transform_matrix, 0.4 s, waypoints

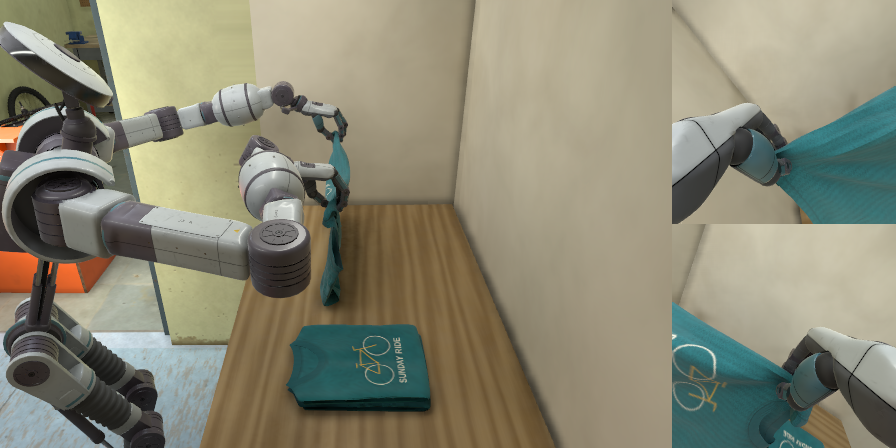R 687 -153 354, 35 -13 -93, 87 -33 37, 2, tips 22 51 151, 28 73 154, 6 73 154. L 930 350 351, 33 -16 -93, -85 39 -37, 2, tips 22 -51 151, 30 -74 155, 5 -72 154. Base. Camera 163 -1316 994, 36 80 -48, 91 -42 -1
right matrix: 0.352 0.868 0.350 0.687 0.936 -0.327 -0.130 -0.153 0.001 0.374 -0.927 0.354; gripper: 0.002; thumb: 0.022 0.051 0.151; index: 0.028 0.073 0.154; middle: 0.006 0.073 0.154
left matrix: -0.420 -0.845 0.330 0.930 -0.907 0.390 -0.157 0.350 0.004 -0.365 -0.931 0.351; gripper: 0.002; thumb: 0.022 -0.051 0.151; index: 0.030 -0.074 0.155; middle: 0.005 -0.072 0.154
base: 0.000 0.000 0.000

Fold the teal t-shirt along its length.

right matrix: 0.352 0.845 0.402 0.701 0.936 -0.320 -0.147 -0.159 0.005 0.428 -0.904 0.412; gripper: 0.000; thumb: 0.025 0.073 0.141; index: 0.029 0.054 0.147; middle: 0.006 0.064 0.150
left matrix: -0.421 -0.824 0.380 0.941 -0.907 0.382 -0.178 0.344 0.001 -0.419 -0.908 0.409; gripper: 0.000; thumb: 0.025 -0.075 0.141; index: 0.030 -0.053 0.147; middle: 0.006 -0.065 0.150
